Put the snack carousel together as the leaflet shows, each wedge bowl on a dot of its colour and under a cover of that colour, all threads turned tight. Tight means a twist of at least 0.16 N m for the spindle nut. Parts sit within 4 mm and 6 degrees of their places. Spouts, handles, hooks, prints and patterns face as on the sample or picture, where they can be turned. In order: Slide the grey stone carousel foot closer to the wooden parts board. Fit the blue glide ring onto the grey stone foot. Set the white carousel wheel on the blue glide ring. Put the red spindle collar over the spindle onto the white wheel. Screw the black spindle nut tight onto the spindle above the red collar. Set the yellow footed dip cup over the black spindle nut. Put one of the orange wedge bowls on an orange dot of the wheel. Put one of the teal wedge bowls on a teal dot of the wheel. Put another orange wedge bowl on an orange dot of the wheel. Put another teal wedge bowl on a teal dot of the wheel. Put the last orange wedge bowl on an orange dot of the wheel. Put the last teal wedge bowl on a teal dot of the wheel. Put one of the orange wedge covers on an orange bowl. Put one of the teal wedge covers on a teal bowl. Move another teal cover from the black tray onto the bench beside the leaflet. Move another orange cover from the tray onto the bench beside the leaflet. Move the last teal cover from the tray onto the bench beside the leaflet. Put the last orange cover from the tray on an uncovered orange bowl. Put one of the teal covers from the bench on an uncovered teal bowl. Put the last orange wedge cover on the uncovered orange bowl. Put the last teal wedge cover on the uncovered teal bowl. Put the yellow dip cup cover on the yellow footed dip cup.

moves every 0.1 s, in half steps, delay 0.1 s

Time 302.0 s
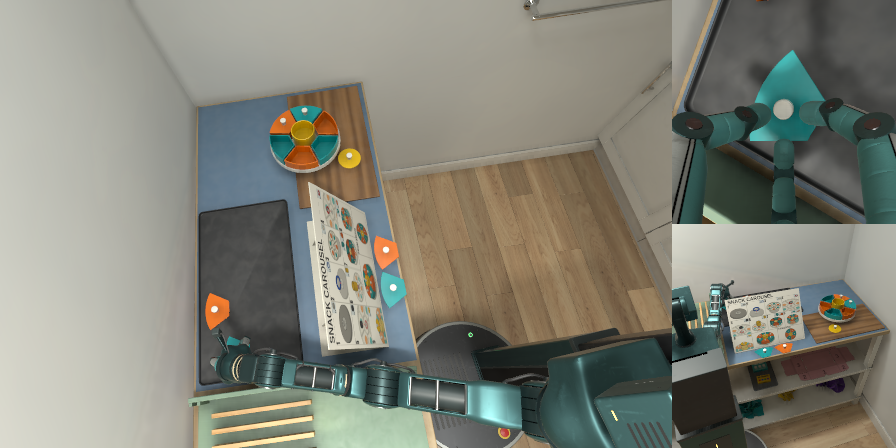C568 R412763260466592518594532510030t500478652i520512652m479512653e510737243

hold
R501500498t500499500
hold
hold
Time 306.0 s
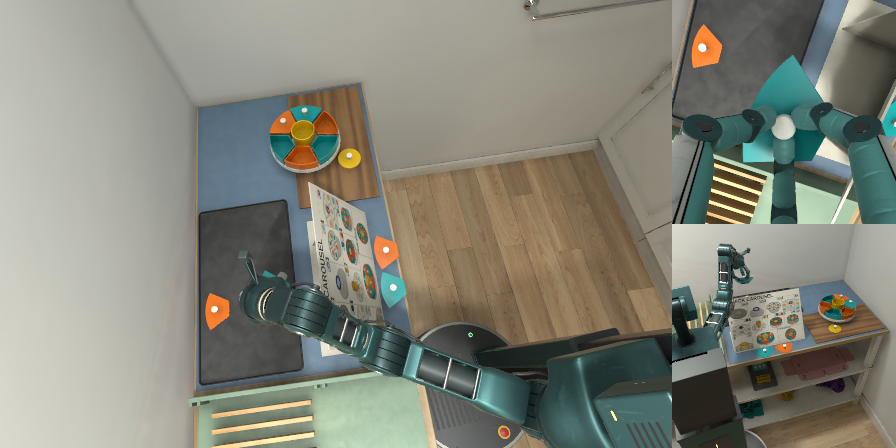C568 R451696292482594529598519499015t500484652i514508652m486508651e511702263

R573462579489498509500
R575468581489496509500
R574482583491496510500
R574496585492496508500
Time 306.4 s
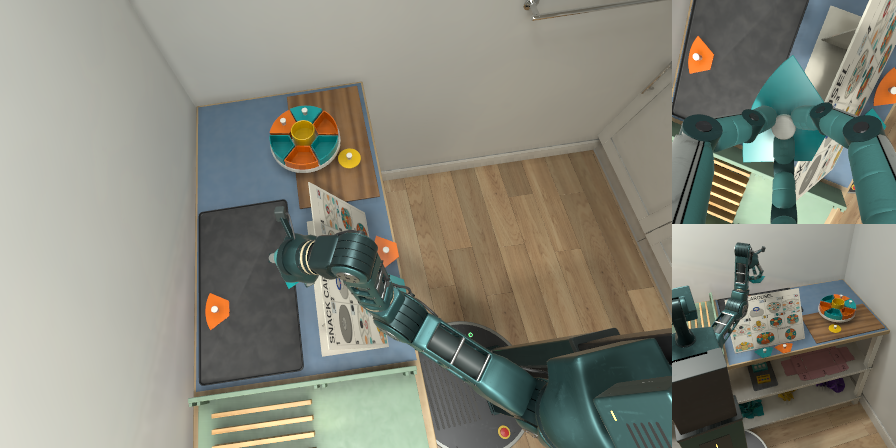C568 R466688308474594522596526499015t500484652i514508652m486508651e520699281

R572514585492496508500
R568530582494496507500
R562550576496498505500
R556566568497498503500
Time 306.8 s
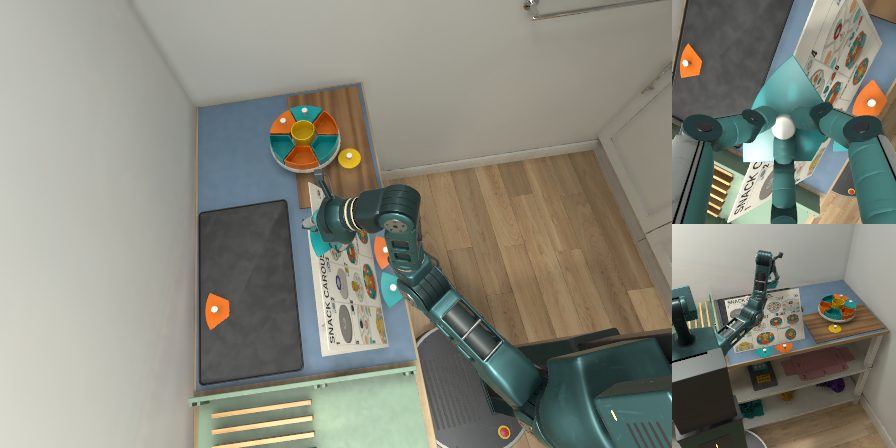C568 R481690326468593516595532501015t500484652i514508652m486508651e534702297

R549578562499496502500
R546584557m509493495
R543588554
R542592551502498501500m509493495
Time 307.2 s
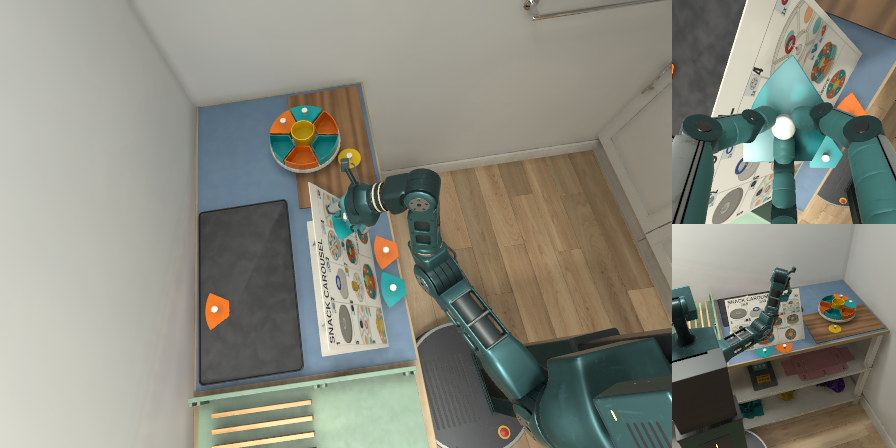C568 R492705339466593514594534502015t500484652i514508652m486508651e545716305

R540594549m509493495
R539596546502498501500m509493495
R535594545502498499500m509493495
R535596545502498499500m509493495
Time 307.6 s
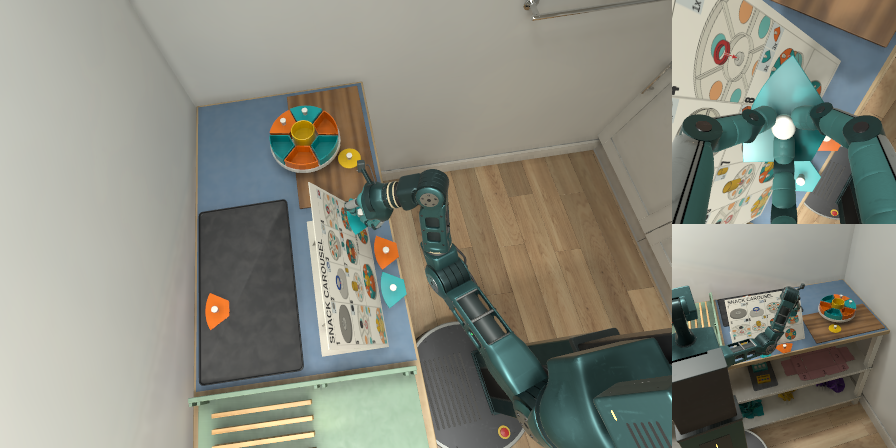C568 R501725349465593515594534504015t500484652i514508652m486508651e554732308

R534596543504498499500m509493495
R534598543m509493495
R532598540502498499500m509493495
R532596540502498499500m509493495
